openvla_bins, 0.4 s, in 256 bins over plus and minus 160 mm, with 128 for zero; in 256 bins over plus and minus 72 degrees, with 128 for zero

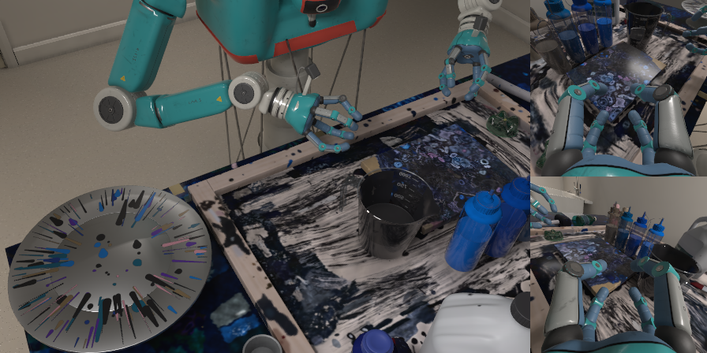R 163 -88 1013, 91 39 -12, -40 90 -15, 48, tips 0 -31 123, 30 0 123, 0 30 123, -30 0 123. L 410 -184 1103, -27 94 -19, -77 -33 -54, 47, tips 0 30 123, 30 0 123, 0 -30 123, -30 0 123. Camera 799, 0 -69 -73

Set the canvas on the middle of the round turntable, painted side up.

145 136 149 153 120 137 96 128 128 128 128 128 128 128 128 128 128 128 128 138 137 147 119 127 130 95 128 128 128 128 128 128 128 128 128 128 128 128
